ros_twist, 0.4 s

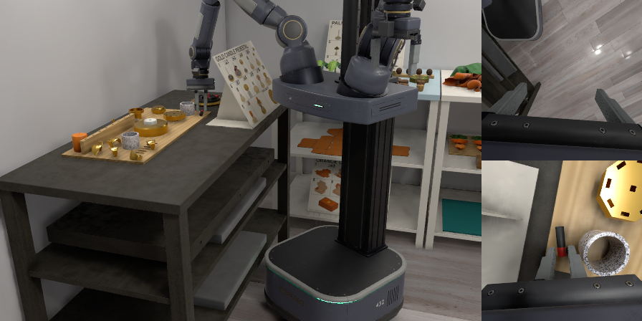R 284 -490 32, 13 17 -98, 78 -63 0, 20. L 311 439 328, 0 0 -100, 9 100 0, 110. Base. Camera 1411 1241 581, -57 -74 -35, -79 61 -3

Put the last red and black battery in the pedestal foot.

right_twist: {linear: {x: 0.000, y: 0.000, z: -0.013}, angular: {x: 0.00, y: 0.00, z: 0.00}}
right_gripper: {position: 0.020}
left_twist: {linear: {x: 0.000, y: 0.000, z: 0.000}, angular: {x: 0.00, y: 0.00, z: 0.00}}
left_gripper: {position: 0.110}
cmd_vel: {linear: {x: 0.000, y: 0.000}, angular: {z: 0.000}}
